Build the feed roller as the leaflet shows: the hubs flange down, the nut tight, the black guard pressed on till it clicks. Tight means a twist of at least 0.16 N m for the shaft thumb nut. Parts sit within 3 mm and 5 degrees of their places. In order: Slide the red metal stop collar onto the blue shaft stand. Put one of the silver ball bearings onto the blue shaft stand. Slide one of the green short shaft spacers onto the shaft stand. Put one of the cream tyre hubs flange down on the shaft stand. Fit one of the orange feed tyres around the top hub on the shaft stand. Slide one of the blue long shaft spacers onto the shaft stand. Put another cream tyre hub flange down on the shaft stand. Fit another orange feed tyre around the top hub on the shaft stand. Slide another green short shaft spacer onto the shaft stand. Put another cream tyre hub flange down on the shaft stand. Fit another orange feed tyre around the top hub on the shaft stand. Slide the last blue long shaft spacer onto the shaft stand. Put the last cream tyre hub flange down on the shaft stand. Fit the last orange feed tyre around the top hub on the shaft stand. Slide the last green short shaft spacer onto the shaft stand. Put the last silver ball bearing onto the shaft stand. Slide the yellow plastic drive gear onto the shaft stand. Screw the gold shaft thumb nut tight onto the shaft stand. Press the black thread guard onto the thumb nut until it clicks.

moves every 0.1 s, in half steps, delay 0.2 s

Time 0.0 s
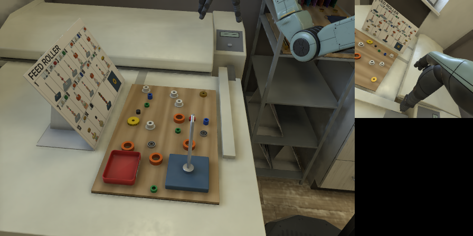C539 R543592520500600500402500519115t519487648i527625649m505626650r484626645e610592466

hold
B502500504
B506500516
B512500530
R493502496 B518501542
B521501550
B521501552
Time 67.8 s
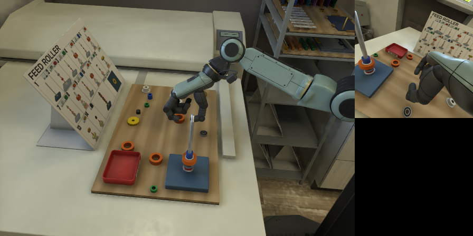C539 R511644432496596472400496501018t522531629i523582631m508553589r487548580e617601409

R492514610
R493514608
R495512608
R494512610
R493512608
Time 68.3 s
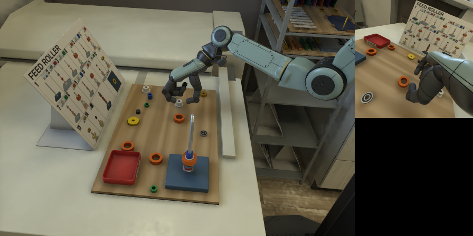C539 R508648462496596471400497501018t522531629i523582631m508553589r487548580e605595426

R493512597
R495510590
R497508569
R498504549
R500502523
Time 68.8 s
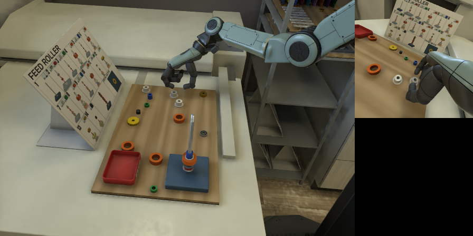C539 R506651488496596471400497501018t522531629i523582631m508553589r487548580e595581445

R499500506
hold
hold
R492506492
R484514483
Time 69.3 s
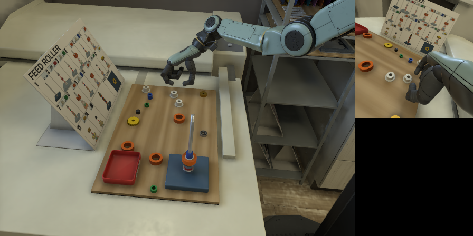C539 R506652491496596472400497502018t522531629i523582631m508553589r487548580e593578448

R479516476
R479516476
R489520485
R497522495
R500522500
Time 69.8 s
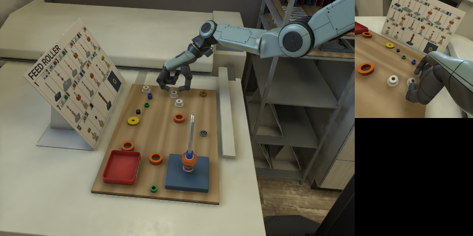C539 R502656486497596472400497502018t522531629i523582631m508553589r487548580e591578446

R500518502
R500510500
hold
hold
Rt500502500i500498500
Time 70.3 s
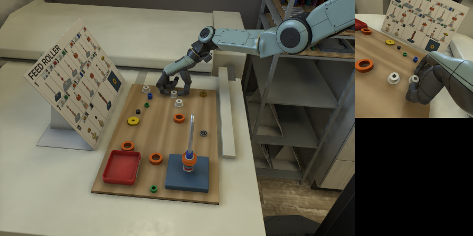C539 R502660486496596472400497502018t522531629i523582631m508553589r487548580e589576448

Rt500505500i500495500
hold
Ri501495500
Ri501495500
Rt500501500i501495500
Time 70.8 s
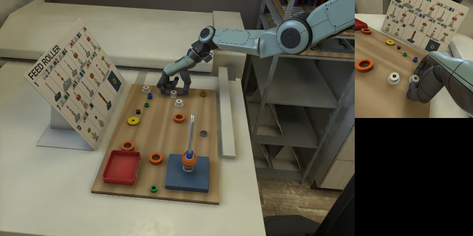C539 R502660486496596472400497502011t522535629i523577631m508553589r487548580e589576448

Rt500498500i500499500
Rt500501498i500498498m500500499r500500499
Rt501504497i501496497m500500496r500500496
Rt501507497i501494497
R500500500t501505499m500500496r500500496
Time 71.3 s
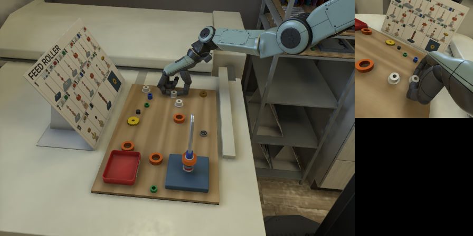C539 R502660486496596472400497502009t522535628i524574630m508553588r487548579e589576448

Rt500506499i501493498m500500496r500500497
Rm500500496r500500497
Rt500507498m500500496r500500497
Ri501492497m500500496r500501497
R500496500
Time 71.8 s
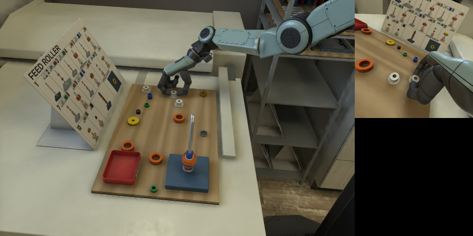C539 R502660486496596472400497502008t522536628i524574631m508553581r487548573e589576448

R500480500m500500497r500501497
R501464496m500501497r500501497
R501458480
R504458462
R504458452t501507497r500502499
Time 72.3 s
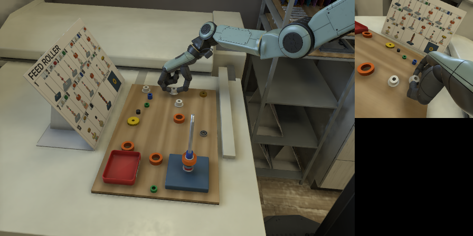C539 R502653484496596473400496502008t522536629i524574631m508554576r487550568e592581444

R505458439
R506458429
R508456420
R508452411
R509450407
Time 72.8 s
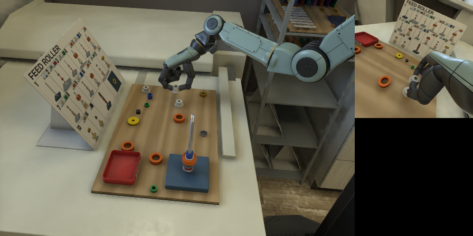C539 R504641467496596473400496502008t522536629i524574631m508554576r487552567e601592429

R508448407
R508448405
R508448407
R508448405
R508448405
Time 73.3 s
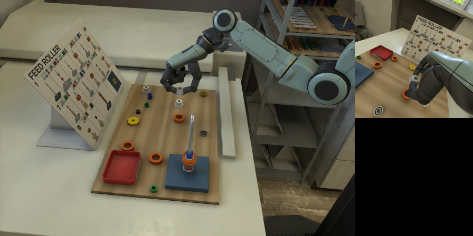C539 R507627441496596473400496502008t522536629i524574631m508554576r487552567e609598416

R508448407
R509448407
R509446407
R508448407
R507448409
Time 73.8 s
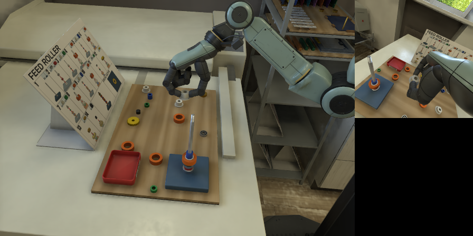C539 R510612416496596473400496502008t522536629i524574631m508554576r487552567e613601407

R509448407
R508454411
R507464415
R505488439
R502516469
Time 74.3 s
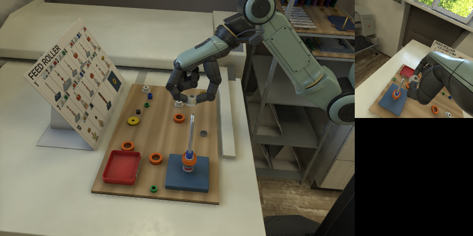C539 R514599389496596473400496502008t522536629i524574631m508554576r487552567e612601401

R501522490
hold
R500502502
hold
hold
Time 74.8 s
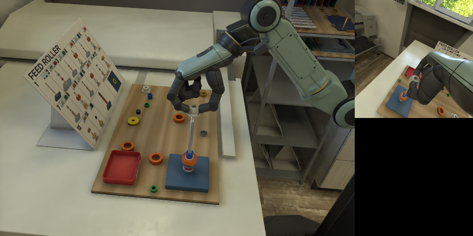C539 R514602387496596473400497502008t522536629i524574631m508554576r487552567e614601399

hold
R500502500
R500510502
R500518500
R500524500
R502526500
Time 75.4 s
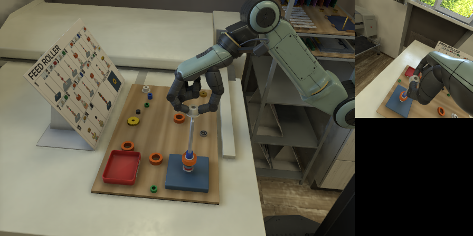C539 R514604387496596472400497502008t522536629i524574631m508554576r487552567e615602399

R502528500
R500530500
R500548500
R500572500
R500588500
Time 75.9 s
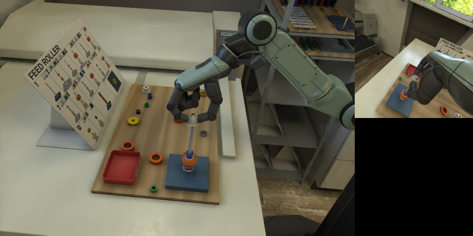C539 R514614387497596472400497502008t522536629i524574631m508554576r487552567e621603399

R500594500
R500578500
R502554500
R500528500
R500510500
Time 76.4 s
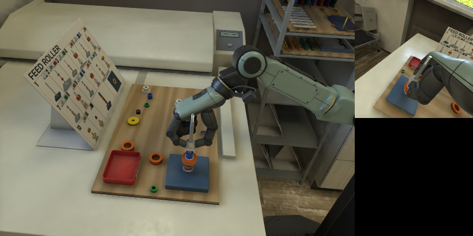C539 R514634387497596472400497501008t522536629i524574631m508554576r487552567e629604398

hold
hold
hold
hold
hold
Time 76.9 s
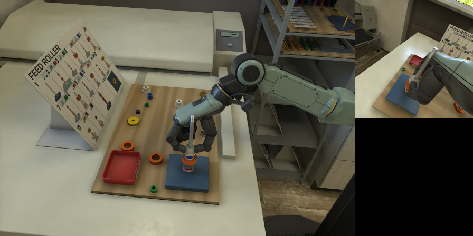C539 R514636387496596472400497502008t523536628i524574631m508554576r487552567e629604398

Rt500506498
Rt500503499i500496498
Rt500499500i500499500
Ri500501500
Rt500499500
Rt500499500i500501500
Rt500498500i500502500
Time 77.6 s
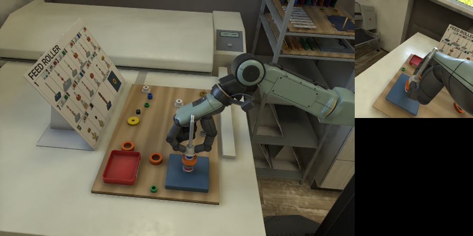C539 R514636387496596472400497502010t522535629i524575631m508554576r487552567e629604398

Rt500494501i499506500m500500501r500499501
Rt500493500i499509499m500499506r500498506
Rt500496500i499506499m500498509
Rt500500499m500498509r500499506
R501498511m500500507r500499506
R501494527t500501500r500499506
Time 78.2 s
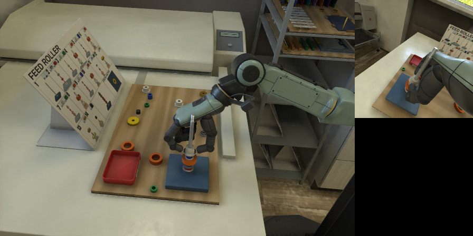C539 R514636387496596472400497502020t522528629i523583630m508552583r487550573e629604398

R490496545m500501503
R475502558t500499500i500501500
R452514558t500496500i500504500
R430526548t500494500i500505500
R419534541
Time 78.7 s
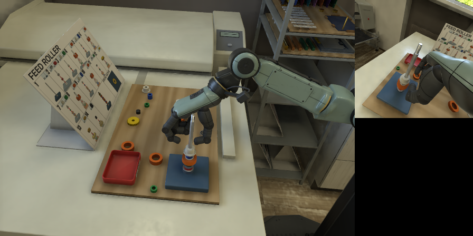C539 R510636397496596472400496502020t522529629i523584630m508552589r487549579e622603400

R415536540
R415534540
R417534541
R424532538
R431530534
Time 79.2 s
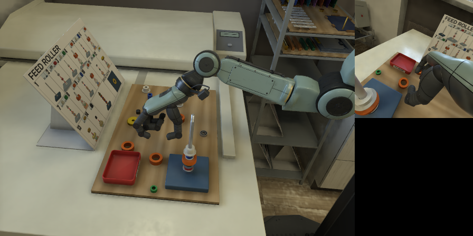C539 R487646409497596472400497501028t522523629i523588630m508553589r487549579e599596407

R444522527
R460516519
R479508509
R493502502
hold
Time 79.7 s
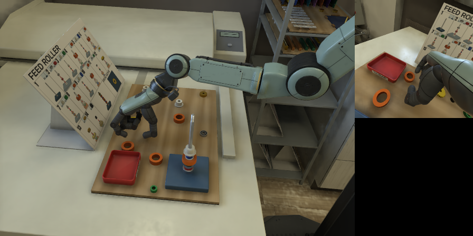C539 R472653416497596472400497501028t522523629i523588630m508553589r487549579e585588412

hold
R492508490
R484514483
R479516478
R479514478
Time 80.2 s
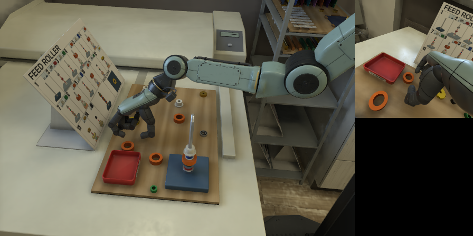C539 R470654415496596472400497502028t522523629i523588630m508553589r487549579e584587412

R487520486
R497524495
R500522500
R501516502
R500510500
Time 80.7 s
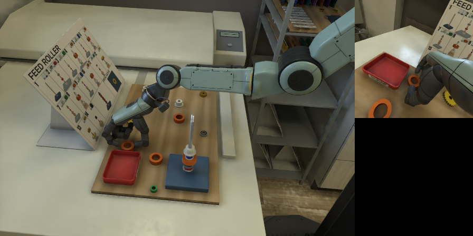C539 R467659411497596472400497502028t522523629i523588630m508553589r487549579e580585411

hold
Ri499501500
Rt500502500i500498500
R500502500t500505500i500495500
hold
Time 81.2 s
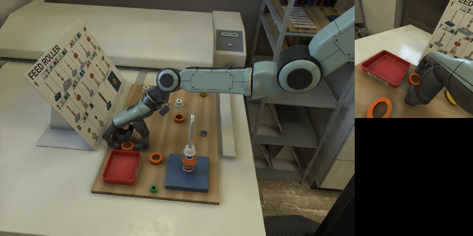C539 R467661411496596472400497502028t522524628i522589630m508553589r487549579e579585411

Rt500505500i500495500
Ri501495500
Rt500499500i500499500
Rt500502500i500497499m500500499r500500499
Rt500505498i501495497m500500496r500500496
Rt500508498i501492497
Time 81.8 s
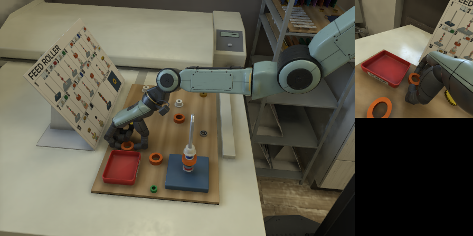C539 R467661411496596472400497502021t522527628i523582630m508553589r487549579e579585411

Rm500500496r500500496
Rt500507499m500500496r500500497
Rt500506499m500500496r500500497
Rt500507498m500500496r500501497
R500498500t500508497i501491497m500500496r500501497
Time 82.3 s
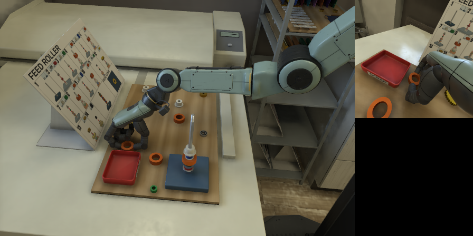C539 R467661411496596472400497502019t523529629i523582630m508553583r487549573e579585411

R500484500m500500496r500501497
R500464498t500505498i501493498m500500497r500501497
R512444495t500502499i501495499m500501497r500501497
R523432490t500503499r500501498
R531428483t500504499i501493498
